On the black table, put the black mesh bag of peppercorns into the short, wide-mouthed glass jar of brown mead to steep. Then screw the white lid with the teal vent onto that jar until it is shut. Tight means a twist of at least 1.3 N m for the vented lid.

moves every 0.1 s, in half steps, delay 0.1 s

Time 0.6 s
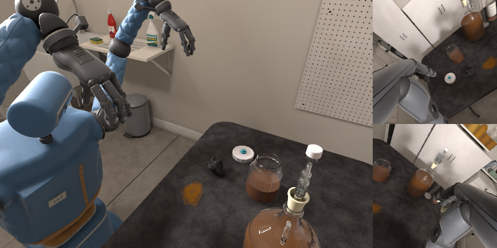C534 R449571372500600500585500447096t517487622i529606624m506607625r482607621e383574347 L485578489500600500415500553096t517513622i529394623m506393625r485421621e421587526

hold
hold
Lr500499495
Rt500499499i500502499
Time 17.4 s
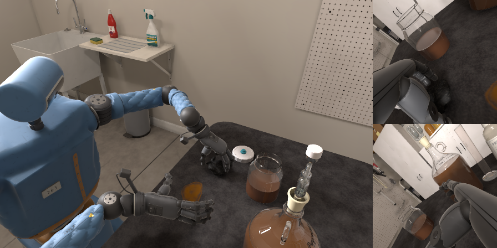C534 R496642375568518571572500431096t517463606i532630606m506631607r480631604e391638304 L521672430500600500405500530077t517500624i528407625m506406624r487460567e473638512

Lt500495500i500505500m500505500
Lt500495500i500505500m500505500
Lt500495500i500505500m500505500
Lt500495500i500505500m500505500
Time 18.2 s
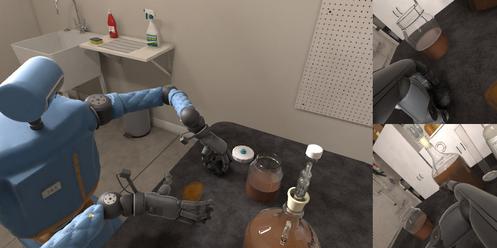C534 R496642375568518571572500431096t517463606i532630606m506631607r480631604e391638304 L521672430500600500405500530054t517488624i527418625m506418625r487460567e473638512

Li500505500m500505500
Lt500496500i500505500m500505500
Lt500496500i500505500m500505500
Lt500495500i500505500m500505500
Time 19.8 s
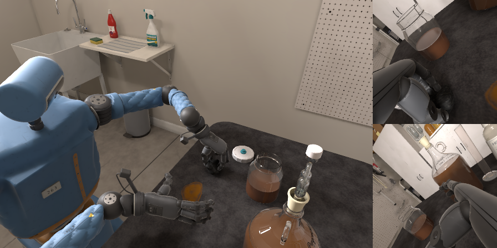C534 R496642375568518571572500431096t517463606i532630606m506631607r480631604e391638304 L521672430500600500405500530035t517489624i525436626m506438626r487460567e473638512

Li499510499m500509498
Li499509499m500509498
L498498499i499510499m500509498
Li499510498m500504498
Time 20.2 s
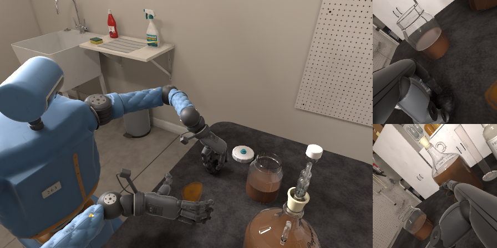C534 R496642375568518571572500431096t517463606i532630606m506631607r480631604e391638304 L521672430500600500405500530031t516490624i524442626m506444626r487460567e473638512

Lt501490499i499507497m500505497
Lt501484499i499508497m500507496r500500498
Lt501479497i499509496m500510495r500500497
Lt501479498i499508497m500510496
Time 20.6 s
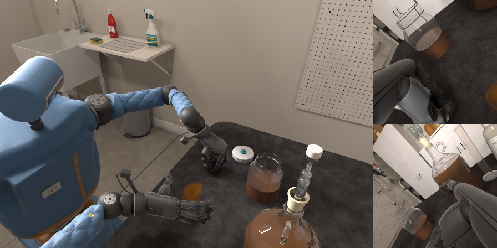C534 R496642375568518571572500431096t517463606i532630606m506631607r480631604e391638304 L521672429500600500405500530025t516489624i524449625m506447625r487460566e473638512

Lt502480497i499507497m500510496r500500497
Lr500500497
Lt502482497i499507497m500509496
Lt502482497m500509496r500500497
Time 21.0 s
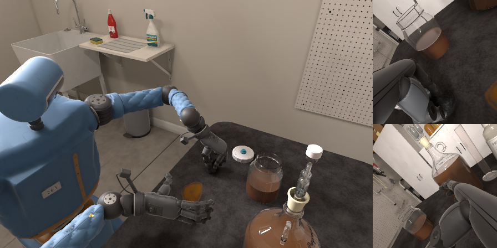C534 R496642375568518571572500431096t517463606i532630606m506631607r480631604e391638304 L521672429500600500405500530016t516484623i524452624m506450625r487460563e473638512

L497494501
L498478499t502481498r500500497
L498458499r500499497
L502432496499500497500t503480497e510476485
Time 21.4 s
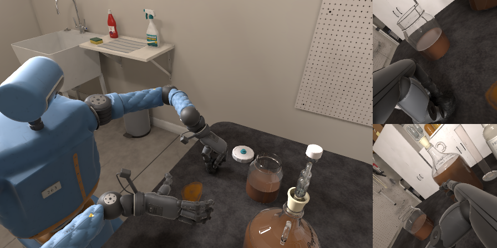C534 R496642375568518571572500431096t517463606i532630606m506631607r480631604e391638304 L521671430500600500405500530014t515483623i523453623m506451625r487460560e473637511

L504412496
L506400492499498497500r500499499
L510396489499498497500
L518394487500500496500r500499499
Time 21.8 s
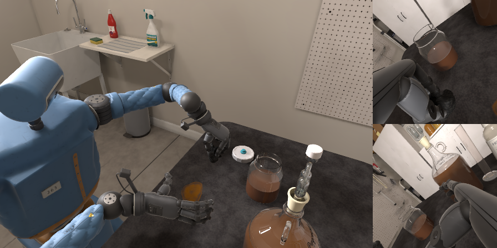C534 R496642375568518571572500431096t517463606i532630606m506631607r480631604e391638304 L522656429502600499404502529014t515482624i523453623m506451626r487459557e476632508

L522396482499500493500
L532404476499500493500e519458445
L546416467499500493500
L562436457499500493500
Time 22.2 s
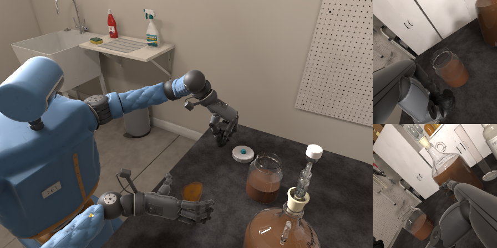C534 R496642375568518571572500431096t517463606i532630606m506631607r480631604e391638304 L528632425506600498404506529013t515482624i523453623m506451626r486457556e480624497

L572456449499500493500
L580476446499500493500
L583490445497502492500
L580502448
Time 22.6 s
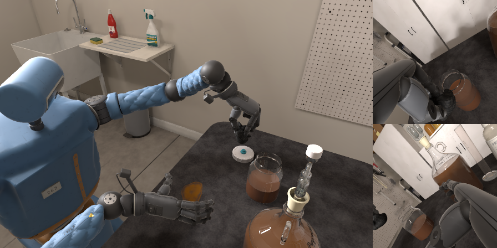C534 R496642374568518571572500431096t517463606i532630606m506631607r480631604e391638304 L544622414509600498405509529013t515482624i523453623m506451626r486457556e483617480

L571506452498500495500
L554506464499500493500
L537504476
L517502488
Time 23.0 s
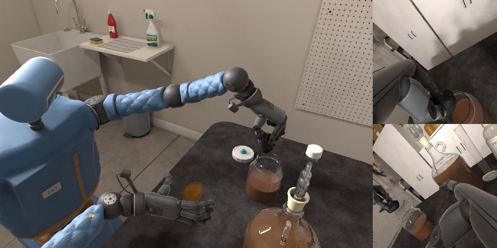C534 R496642374568518571572500431096t517463606i532630606m506631607r480631604e391638304 L560622404512599497405512530013t515482624i523453623m506451626r486457556e482613463

hold
hold
hold
L497498501
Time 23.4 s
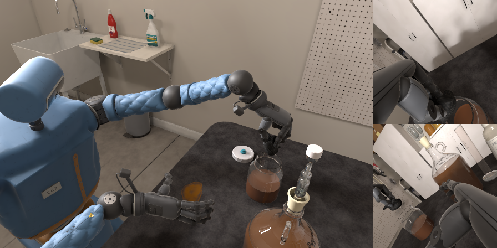C534 R496642375568518571572500431096t517463606i532630606m506631607r480631604e391638304 L563623402513599496406514530013t515482624i523453623m506451626r486457556e482613460

L497500501
L497510501
L498520499499502502500
L498530499500502504500e502510496
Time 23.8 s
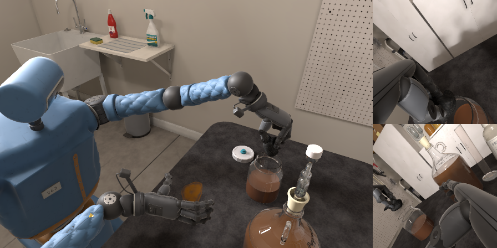C534 R496642374568518571572500431096t517463606i532630606m506631607r480631604e391638304 L563625402513599496406514530013t515482624i523453623m506451626r486457556e482614461

L496534500500500504500
L495532502500500504500
L495532502502500505500
L494534499502500505500
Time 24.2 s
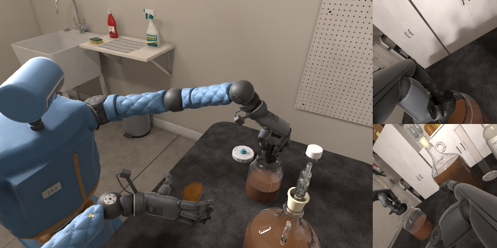C534 R496642374568518571572500431096t517463606i532630606m506631607r480631604e391638304 L563633402510599497405510531013t515482624i523453623m506451626r486457556e483617462

L494534499502500505500
L495530502
L493524501501500503500
L493510501501500503500t502485498i500497501m500500498r500501502
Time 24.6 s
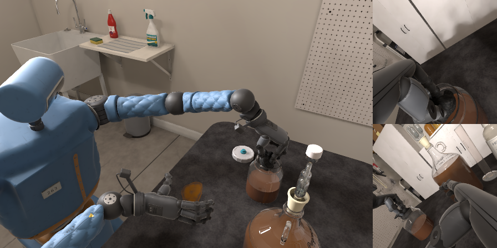C534 R496642374568518571572500431096t517463606i532630606m506631607r480631604e391638304 L562640402506600498405507531013t515482624i523453623m506451626r486457556e484621463

L493498501t502494499i501484503m500484500r500501505
L490490502t501500500i503473501m500477499r500500507
L489490504i502477500m500481499r500500507
L491490504501500503500i502481497m500483498r500501505
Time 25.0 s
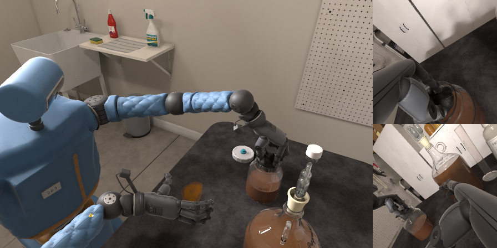C534 R495642375568517571572500431096t517463606i532630606m506631607r480631604e391638304 L561640403505600498405506531033t516483624i525434628m506434625r487458562e484621464

L491490504i501487495m500487498r500502504
L489490504t501499500i501490496m500490499r500501502
L489490504t501499499m500494499
L491478500t501496499i500498501m500496500
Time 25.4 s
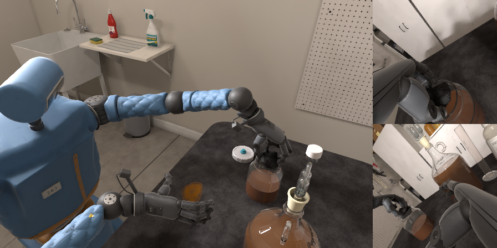C534 R496642374568518571572500431096t517463606i532630606m506631607r480631604e391638304 L560639403504600499405504531048t517482624i527418622m506418623r487460566e484621465

L493464496t500495499i500501502m500499500
L490462493t500504502i500496504m500495502
L487468491t499521502i501487503m500486502
L490480493t500529500i502479500m500479501
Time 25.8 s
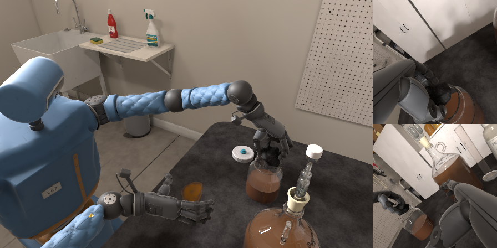C534 R496642374568517571572500431096t517463606i532630606m506631607r480631604e391638304 L558633402504600498405504531052t517482624i527415625m506413624r487460567e483618463

Lt500526497i501485499m500482500
Li501490498m500490499
Lt500507498
hold
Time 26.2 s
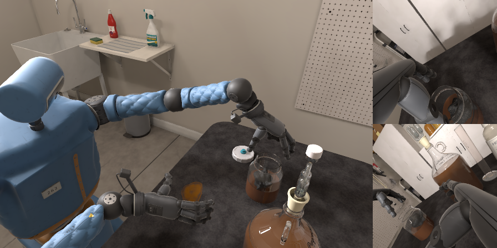C534 R496642374568518571572500431096t517463606i532630606m506631607r480631604e391638304 L558631402504600499405504531096t517510623i529396624m506394625r487460567e483616462

hold
hold
hold
hold
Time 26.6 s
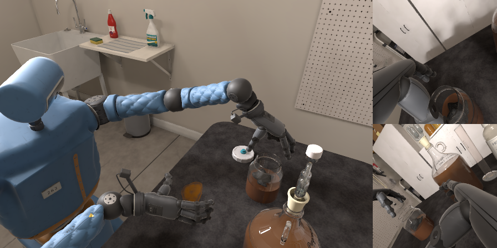C534 R496642374568518571572500431096t517463606i532630606m506631607r480631604e391638304 L558631402504600499405504531096t517513622i529394624m506393625r487460567e483616462

Li500499500
Lt500505498i501493497m500497498r500500503
Lt500514493i501487493m500489494r500494523
Lt500519489i502481487m500481488r498462546
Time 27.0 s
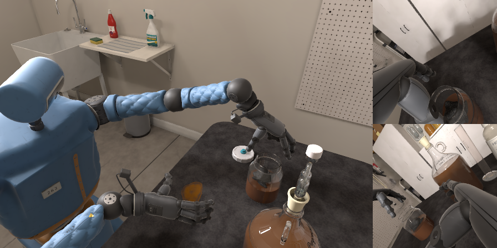C534 R496642374568518571572500431096t517463606i532630606m506631607r480631604e391638304 L558631402504600499405504531096t517515621i529392623m506391624r487460568e483617462

Lt500518488i502481486m500481486r494425539
Lt500512491r493422516
Lt500507494i501493493m500493494r495448495
L496496500m500497497
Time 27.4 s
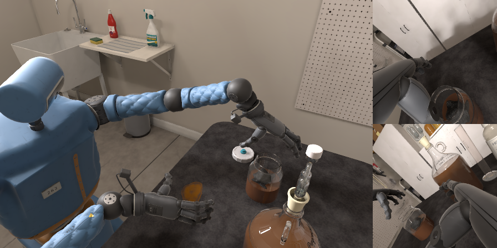C534 R496642374568518571572500431096t517463606i532630606m506631607r480631604e391638304 L558631402504600499405504531096t516535609i532372609m506371609r481386612e483617462

Lr499488494
Lm500499499
hold
L496502500499500502500t500496502i499506505m500504504r501505504
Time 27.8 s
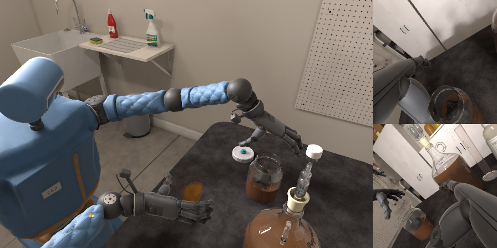C534 R496642374568518571572500431096t517463606i532630606m506631607r480631604e391638304 L558631402504600499405504531096t517536607i532370607m506369607r480370605e483616462

L497518496500500504500t500493506i499511509m500510508r501511509
L498532495502500505500t500489509i498513510m500512510r501512510
L498540495503500504500t500488508i499513509m500512509r501512509
L497538496503500504500t500489507i499507505m500511508
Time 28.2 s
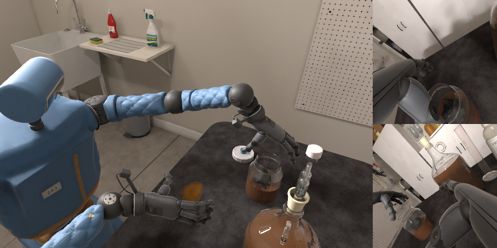C534 R496642374568518571572500431096t517463606i532630606m506631607r480631604e391638304 L558637401501600499405501531096t517528614i530381616m506379616r481380613e483618461

L496532498t500492504i499505503m500505503r501506504
L495520497i500504502m500505503r500504502
L496508500t500497501i500502501m500501500
Lt500492502i500503501m500503500
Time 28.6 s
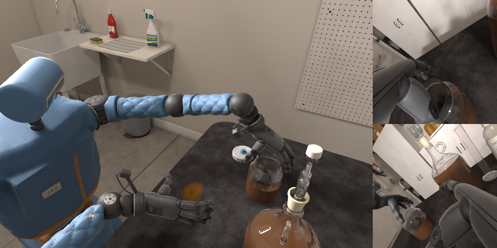C534 R496642374568518571572500431096t517463606i532630606m506631607r480631604e391638304 L558644400499600500405499531096t517518619i530388620m506387622r481388618e484622461

Lt500503499i500500501m500501501
Lt500502499i499505503m500506503r501506503
Lt500499501i499510504m500510503r501511503
Lt500490504i499515503m500512502r501511502
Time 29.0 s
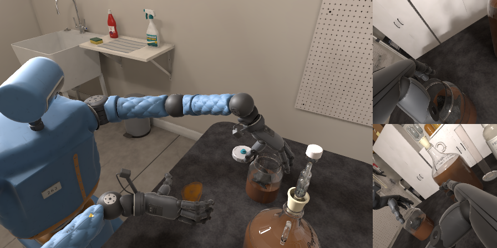C534 R496642374568518571572500431096t517463606i532630606m506631607r480631604e391638304 L558643400499600500405499531096t517518619i529391622m506391623r482391620e484622461

Lt500488504m500510501r501511500
Lt500489502i499509500m500512500r501511500
Lt500492501m500512500r501512500
Lt500492500i499506500m500499500r500505500
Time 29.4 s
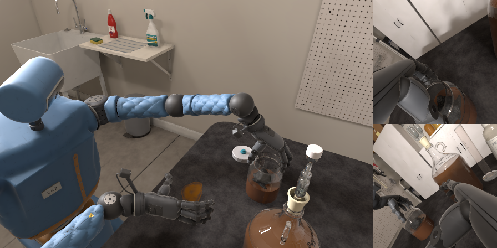C534 R496642374568518571572500431096t517463606i532630606m506631607r480631604e391638304 L558643400500600500405500531084t517505624i528406625m506403625r483406621e484622461

Lt500490500i499506500r500505500
Lt500495500r500502500
Lt500499500
Lt500489500i500507500m500505500
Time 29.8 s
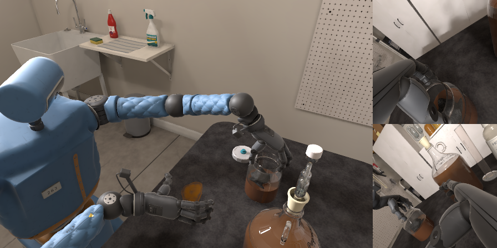C534 R496642374568518571572500431096t517463606i532630606m506631607r480631604e391638304 L558643400499600500405499531075t517498624i527411625m506401625r484411621e484622461

Lt501474499i499514500m500509500r500503500
Lt502462496i498520499m500513500r500505500
Lt502465496i499519499m500509500r500506500
Li498520498m500510499
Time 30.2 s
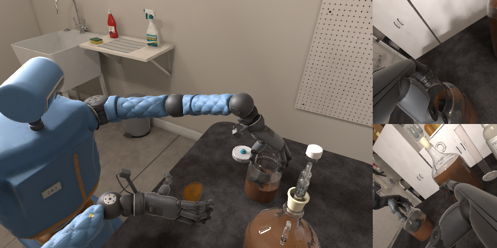C534 R496642374568518571572500431096t517463606i532630606m506631607r480631604e391638304 L558643400499600500405499531070t517496624i527413625m506405625r484412621e484622461

Lt502467496i499519499
Lt501468496
Lt501469497i499518499m500509500r500505500
Lt501470497i499517499m500508500
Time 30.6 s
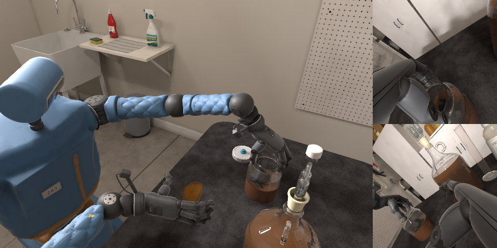C534 R496642374568517571572500431096t517463606i532630606m506631607r480631604e391638304 L558643400499600500405499531069t517495624i527413625m506406625r484412621e484622461

hold
L491490500e497492496
L485480499
L474472498
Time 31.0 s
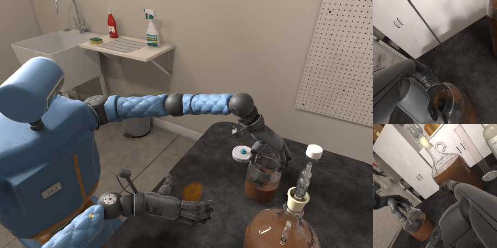C534 R496642374568518571572500431096t517463606i532630606m506631607r480631604e391638304 L557643400499600500405499531070t517495624i527413625m506405625r484412621e484622462

L461464494498502499500
L448462492498506499500
L438472489501508498500
L432484488501510498500
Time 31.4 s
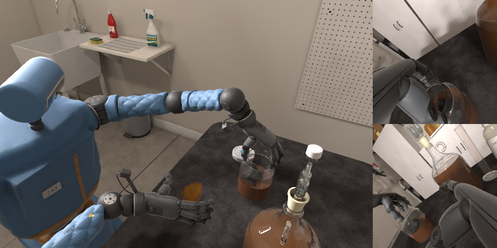C534 R496642375568518571572500431096t517463606i532630606m506631607r480631604e391638304 L551639399499600499405500532070t517495624i527413625m506405625r484412621e484621466

L432490488500510500500
L432490488500510500500
L430490488502510501500
L433492491502510501500e500502509
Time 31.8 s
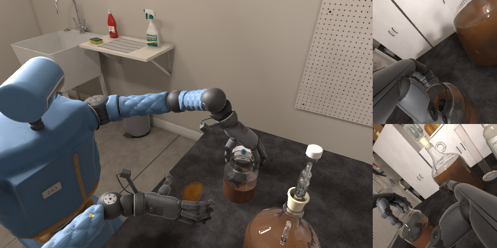C534 R496642374568518571572500431096t517463606i532630606m506631607r480631604e391638304 L535638397500600500408501540070t517495624i527413625m506405625r484412621e484624472

L436494490500510500500e500502509
L444498492500508500500e500506509
L453504492e500508504
L463508493500502500500t503469497e500510500
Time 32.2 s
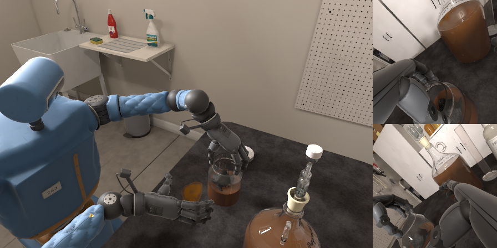C534 R496642375568518571572500431096t517463606i532630606m506631607r480631604e391638304 L522639395500600500411500546070t517495624i527413625m506405625r484412621e484625475

L473510496e500510500
L481510497e501510498
L487508498e501508498
hold
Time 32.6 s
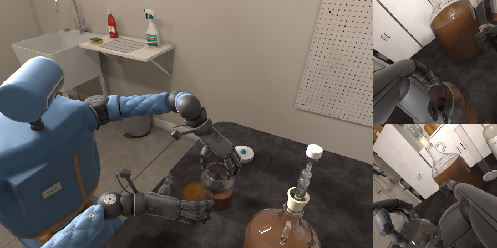C534 R496642374568518571572500431096t517463606i532630606m506631607r480631604e391638304 L517643394500600499411500547070t517495624i527413625m506405625r484412621e484627477

hold
L496498500t501469496i499518498m500509499r500504500
hold
hold
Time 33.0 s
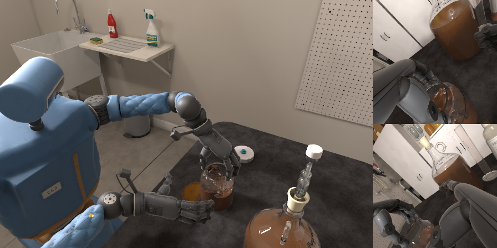C534 R496642374568518571572500431096t517463606i532630606m506631607r480631604e391638304 L517643394500600499411500547069t517495624i527413625m506405625r484412621e484627477

hold
Lt502472497i499517499m500509500r500504500
Lt501474497i499516499
Lt501475498m500508500
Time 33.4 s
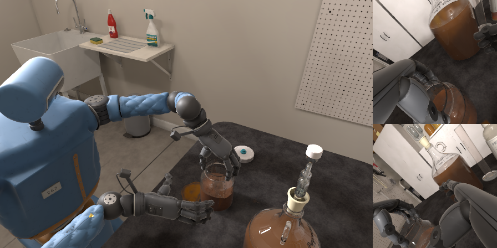C534 R496642374568518571572500431096t517463606i532630606m506631607r480631604e391638304 L517643394500600500412500547069t517495624i527413625m506405624r484411621e484627477

Lt501476498i499515499
Lt501477499i499514500r500503500
Lt501478499m500507500
hold
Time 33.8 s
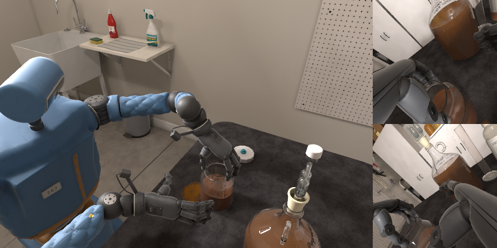C534 R496642374568518571572500431096t517463606i532630606m506631607r480631604e391638304 L517643393500600500412500547070t517495624i527413625m506405625r484411621e484627477

Lt502477498i499515499m500508500
Lt502473498i499517499m500509500r500504500
Lt502471497i499518499m500510500
hold
